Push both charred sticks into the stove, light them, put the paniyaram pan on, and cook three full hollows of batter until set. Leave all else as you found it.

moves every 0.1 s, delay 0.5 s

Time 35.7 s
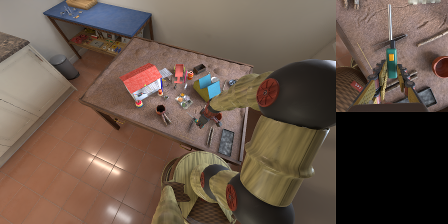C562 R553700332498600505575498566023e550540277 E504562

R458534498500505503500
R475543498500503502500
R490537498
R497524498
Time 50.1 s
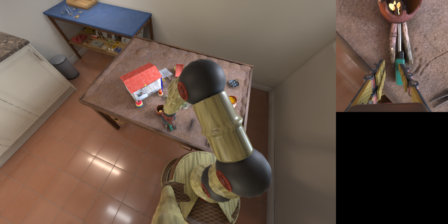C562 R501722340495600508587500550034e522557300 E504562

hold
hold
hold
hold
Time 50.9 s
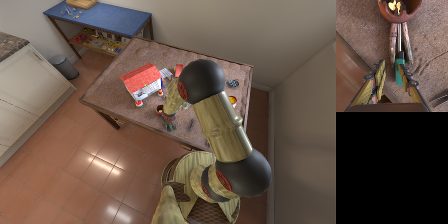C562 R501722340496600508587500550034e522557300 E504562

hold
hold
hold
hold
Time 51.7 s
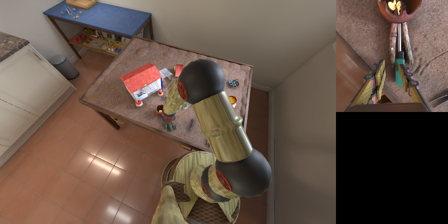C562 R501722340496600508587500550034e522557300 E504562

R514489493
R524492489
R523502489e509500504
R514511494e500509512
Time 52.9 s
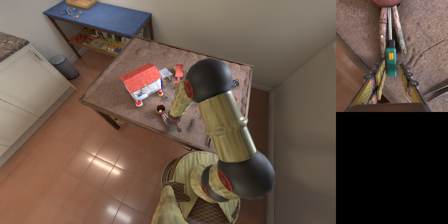C562 R509726336495600508587501550034e526558301 E504562

hold
hold
hold
hold
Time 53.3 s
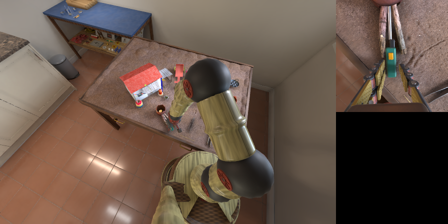C562 R509726336495600508587500550034e525558301 E504562

hold
hold
hold
hold
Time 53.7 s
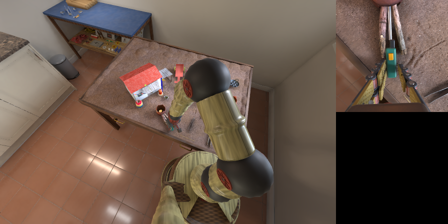C562 R509726336495600508587500550024e526558301 E504562

hold
R504497494
R507495488
R511491482
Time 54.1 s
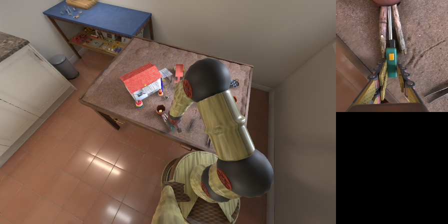C562 R509726336495600508587500550023e526558301 E504562

R512483481500500500500
R509466486
R507449495
R519445500499498499500
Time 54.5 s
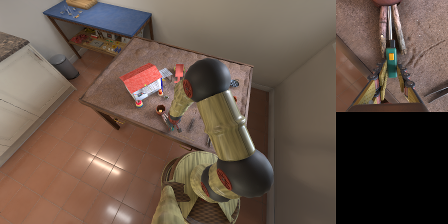C562 R510725335495600507587500550023e526557299 E504562

R537452502499495499500
R555471503498493499500
R566488504499491498500
R571499503499491497500
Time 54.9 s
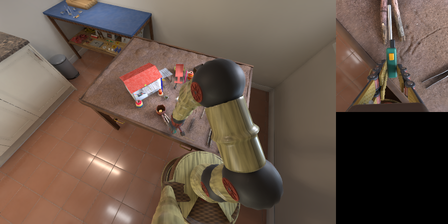C562 R513716329495600508587500550023e532547288 E504562

R571500503499491497500
R571499502499490497500
R571499502500490497500
R572499501500491497500
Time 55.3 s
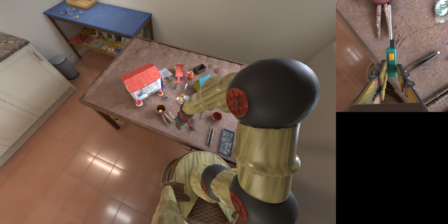C562 R530700330494600506582501557023e545539278 E504562

R572499501499491496500
R572499502499490496500
R571499503499490497500
R571499502499491497500
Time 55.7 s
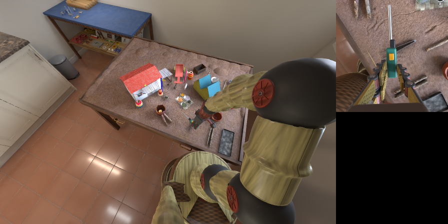C562 R558700331494600504574501568023e556540278 E504562

R571499501499491497500
R571500501499490497500
R571501502498490498500
R570505502498491498500
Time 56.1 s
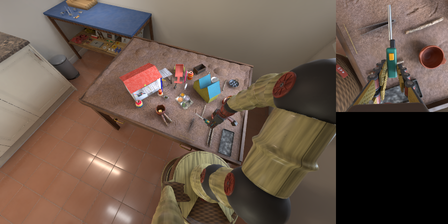C562 R587700332496600503564500577023e568542281 E504562

R565513501499491497500
R550530500500493497500
R533542500500496498500
R516540499500498498500
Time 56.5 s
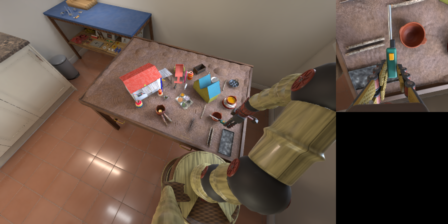C562 R616700333497600501553500585023e582547284 E504562

R505527500
R500511499
R498502499
hold
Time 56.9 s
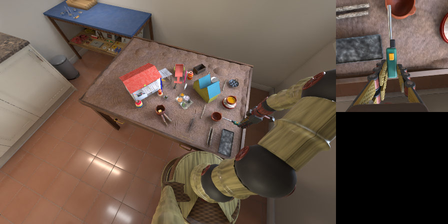C562 R639709333498600500543501590023e597558291 E504562

hold
R500499499
hold
R499498499
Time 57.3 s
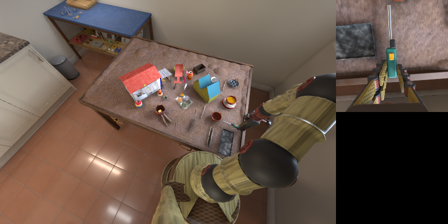C562 R642719333500600500542500591023e600563293 E504562

R498498499
hold
hold
hold
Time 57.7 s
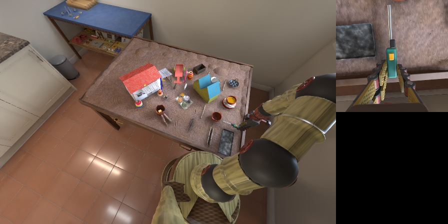C562 R642720333500600500542500591023e600563293 E504562

R499505500
R499512500
R499514499
R499510500
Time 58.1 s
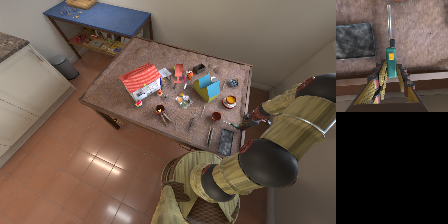C562 R642720333500600500542500591023e600563293 E504562

R499506499
R499504499500500500512
hold
hold
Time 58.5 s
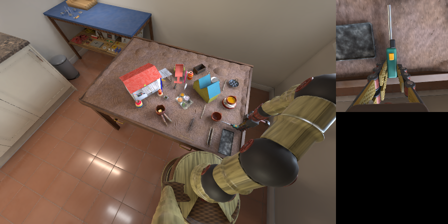C562 R642723333500600499542501591023e602566295 E504562

hold
hold
R499500499
hold
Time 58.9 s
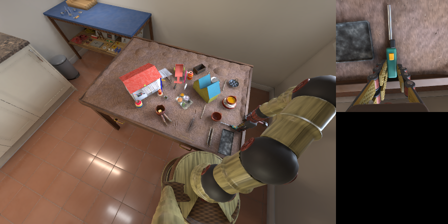C562 R642726333499600500542501591023e603567296 E504562

hold
hold
hold
hold
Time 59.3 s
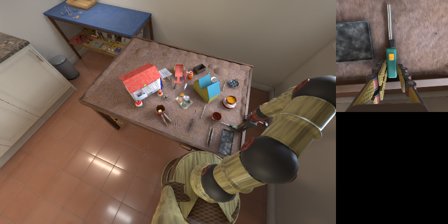C562 R642727333499600499542501591034e603568296 E504562

hold
R498498500
hold
hold
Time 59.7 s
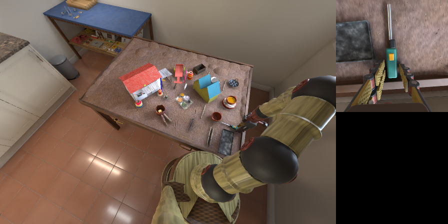C562 R642727333499600499542501591035e603568296 E504562

hold
R499490499
R499480499
R500462502
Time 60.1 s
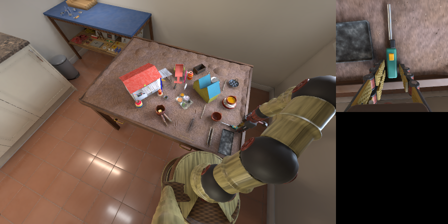C562 R642727333499600499542501591035e603568296 E504562

R501451508501503500540
R504449524502509500540
R506457541503516500540
R509473556505521500540
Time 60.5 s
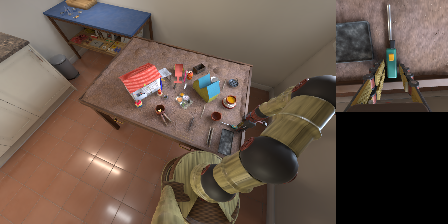C562 R641725333499600499542501591035e601565295 E504562

R510489563506524500540
R511498565506526500540
R511498566507526500540
R510497565508526500540
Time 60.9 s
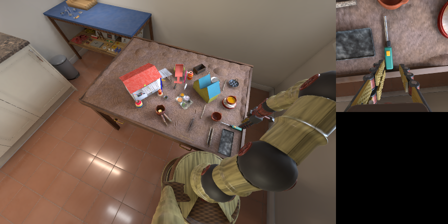C562 R643706340500600502550498587037e595556293 E504562

R510497565508526500535
R510498565508525501500
R510499566508525501500
R510499566508525502500
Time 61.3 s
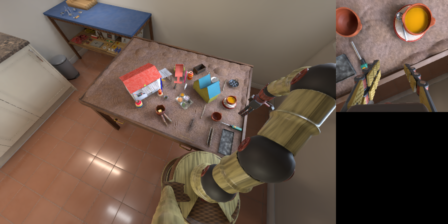C562 R647702366502600508576493564068e597563302 E504562

R510499566509525502500
R511498565509525502500
R511498565510525503500
R510498565510525503500
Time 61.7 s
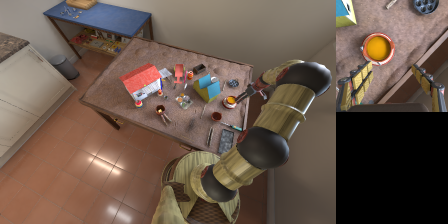C562 R652702393505598516594490531103e599573314 E504562

R510502563510524503500
R508515554508520502500
R506529540506515501500
R503531521505509500500
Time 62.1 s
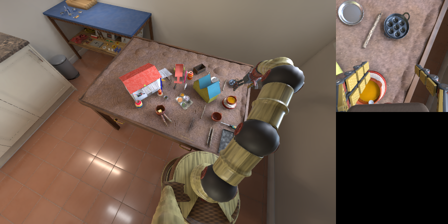C562 R657702420509597524600492494107e600588326 E504562

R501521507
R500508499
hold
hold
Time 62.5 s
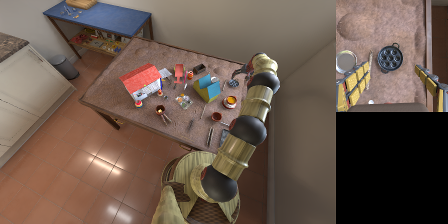C562 R661706444513594530593499463107e602612337 E504562

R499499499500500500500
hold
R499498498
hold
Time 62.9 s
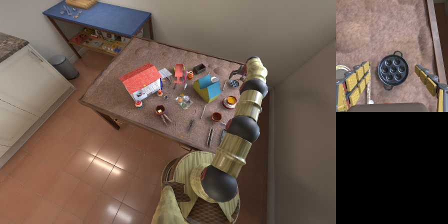C562 R662714448515593532591500458107e602616338 E504562

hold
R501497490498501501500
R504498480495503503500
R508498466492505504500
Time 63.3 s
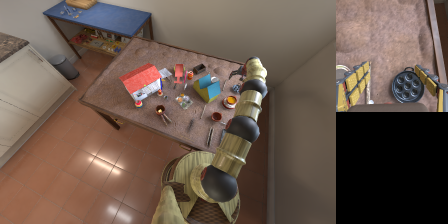C562 R662714448515593532591500458107e602617338 E504562

R510499457490506506500
R509498461490505505500
R506498472493504504500
R501499486496502502500
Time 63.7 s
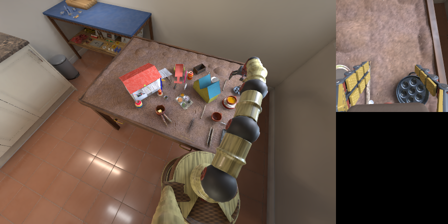C562 R663714446515594530590500457107e603616337 E504562

R499499494
hold
hold
hold
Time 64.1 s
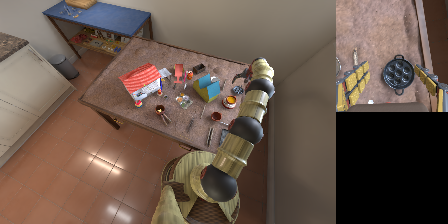C562 R667714432510598518587500451107e606612334 E504562

hold
R499497497
hold
hold
